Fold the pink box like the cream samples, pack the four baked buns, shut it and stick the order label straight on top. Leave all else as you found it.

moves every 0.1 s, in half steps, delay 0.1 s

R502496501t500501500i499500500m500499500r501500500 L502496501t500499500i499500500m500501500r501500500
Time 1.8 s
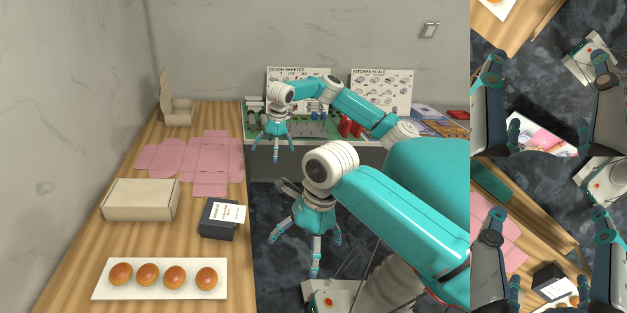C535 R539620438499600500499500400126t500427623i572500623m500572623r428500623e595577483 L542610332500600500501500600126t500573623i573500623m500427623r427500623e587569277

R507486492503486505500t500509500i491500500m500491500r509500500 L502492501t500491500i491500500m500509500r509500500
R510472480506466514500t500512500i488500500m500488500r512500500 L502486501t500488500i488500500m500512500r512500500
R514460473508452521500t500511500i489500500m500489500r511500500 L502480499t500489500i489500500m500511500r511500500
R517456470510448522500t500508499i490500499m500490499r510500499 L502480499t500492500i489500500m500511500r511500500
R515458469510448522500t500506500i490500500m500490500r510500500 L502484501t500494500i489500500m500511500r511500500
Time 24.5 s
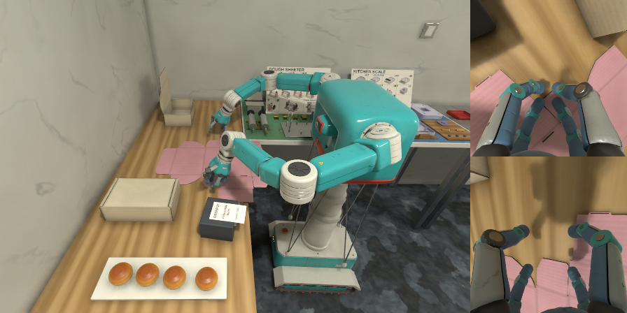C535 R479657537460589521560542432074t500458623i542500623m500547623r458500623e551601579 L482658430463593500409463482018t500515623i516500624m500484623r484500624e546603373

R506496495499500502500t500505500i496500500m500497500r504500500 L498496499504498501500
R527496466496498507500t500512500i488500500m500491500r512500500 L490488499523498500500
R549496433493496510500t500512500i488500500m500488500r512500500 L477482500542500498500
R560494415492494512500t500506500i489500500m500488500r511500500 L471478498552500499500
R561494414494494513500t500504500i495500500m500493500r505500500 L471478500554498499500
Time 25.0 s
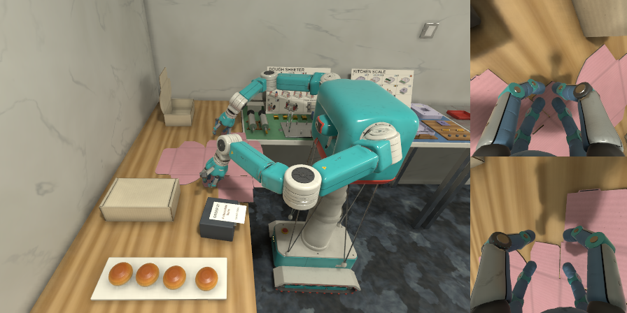C535 R488656525454587516559543432051t500470624i531500623m500534623r469500623e551602578 L478655431464590523409470472018t500515623i515500623m500484623r485500623e549606368

R561496418494494513500i497500500m500494500r503500500 L473478500554498499500
R560496415492494514500t500504499i496500499m500496499r504500499 L471478500556498500500
R560494417492496514500t500501500i499500500m500497500r501500500 L471478500556500500500
R560494417492496512500 L472478502554500499500
R560496415492494512500 L472480502554498499500
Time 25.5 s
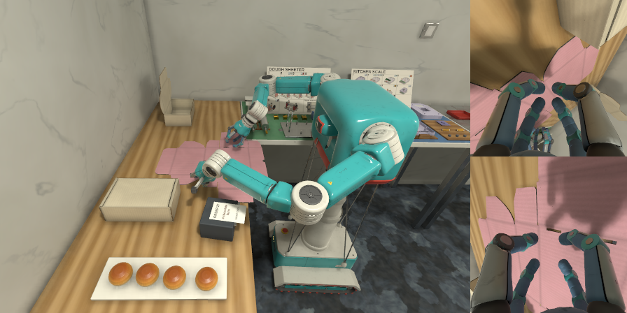C535 R503655502442581507556546431043t500472623i527500623m500528623r473500623e548607570 L470649432464568564409489460018t500515623i515500623m500484623r485500623e553616365

R560496415492494514500 L475482501551498498500
R559496419492494514500 L485488500532500499500
R553500424492494512500
R538518447495496509500 L501496502502500501500
R521532471
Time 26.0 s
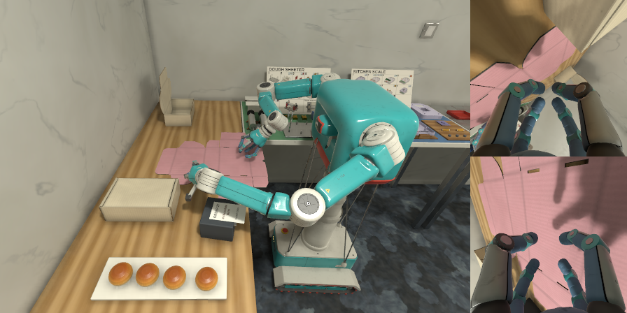C535 R517656482433575499554547431043t500472623i528500623m500528623r472500623e545612555 L466646433464550579409500459018t500515623i515500623m500484623r485500623e554623368

R509524490
hold
R502498501
R502498501
R502500501
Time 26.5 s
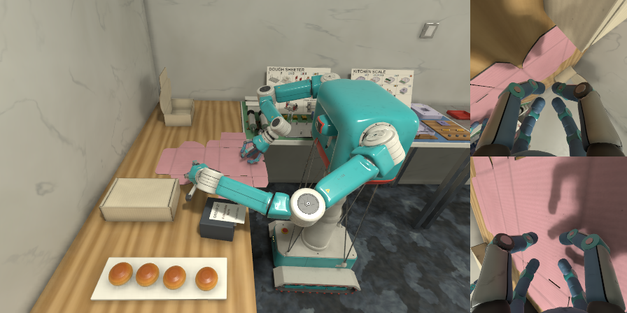C535 R518660481433574499554547431043t500472623i528500623m500528623r472500623e546615553 L466647433464550579409500459018t500515623i515500623m500484623r485500623e554623368

R504508499
R506518500
R506520500
R504518499
R502522501500500500500
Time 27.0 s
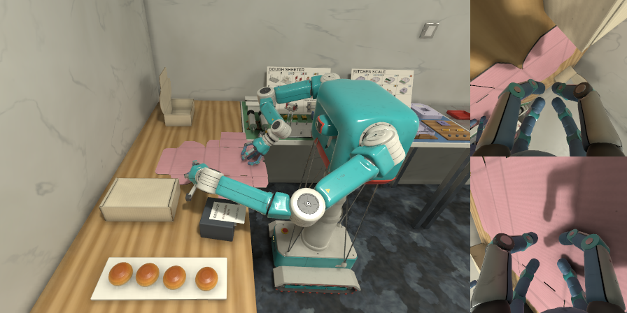C535 R519663480433574498554547431040t500472623i526500622m500526622r472500623e546617553 L466646433464550579409500459018t500515623i515500623m500484623r485500623e554623368

R499524502i502500501m500503501 L499500504
R497518503i503500501 L488516528
Ri505500502m500505502 L476532553
L472540569e472506567
Ri505500502m500506502 L470542568e472502575
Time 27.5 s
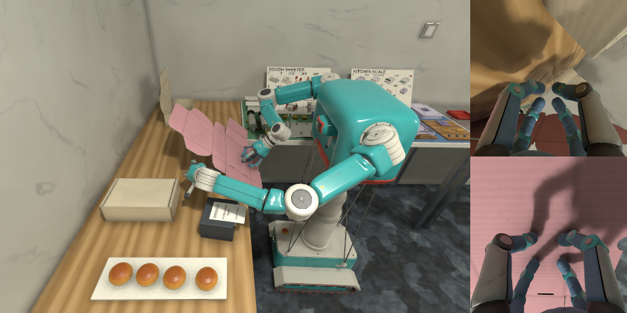C535 R519666480433574498555547431039t500472623i525500622m500525622r472500623e547618553 L462652443464550579409500459018t500515623i515500623m500484623r485500623e550624378

Ri506500502 L468540566
Rm500507502 L471538562500498500500
R495498503i507500502 L484522541
R491492502t500500499m500508502
R487488500i507500502m500508502
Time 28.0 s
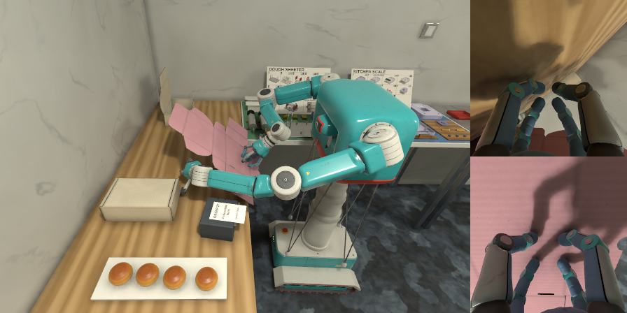C535 R519665480434575498555547431042t500472623i528500623m500528623r472500623e547618553 L456660455464550579409500458018t500515623i515500623m500484623r485500623e545624395

R481488501
R476490503
R474494503m500502501
R472498502t500500501i500500501m500500501
R468500503i498500501m500499501 L498500499
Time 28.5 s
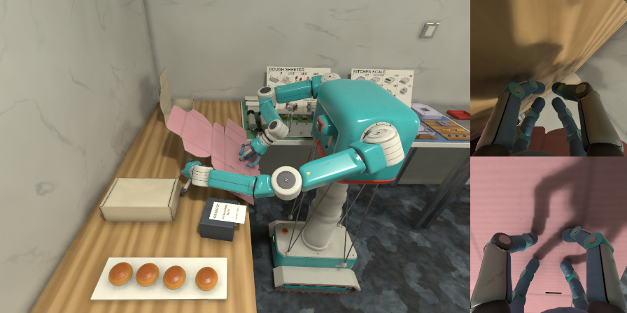C535 R516663480434575498556546431047t500472623i534500624m500533624r472500623e546616553 L456660455464550579409500458018t500515623i515500623m500484623r485500623e545624395

R465506504i496500501m500497501
R461514505i494500501m500496501
R457520506i492500501m500495501
R452524507i491500501
R452526507i488500500m500495500
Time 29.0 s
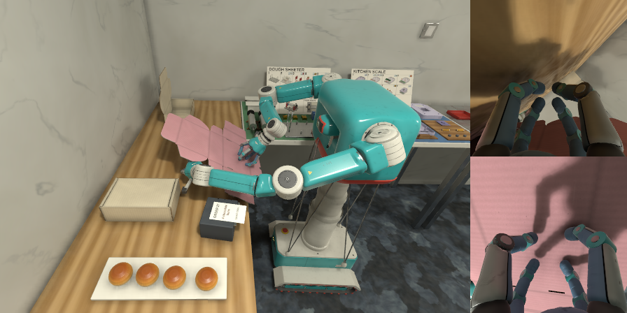C535 R515662479436577498557546432046t500472623i536500623m500532623r472500623e546615553 L457659455463550579409500458018t500515623i515500623m500484623r485500623e545624395

R492504500501500498500t500499499r498500500
Rt500499500i486500501
Rt500499500i492500500
Ri497500500
hold
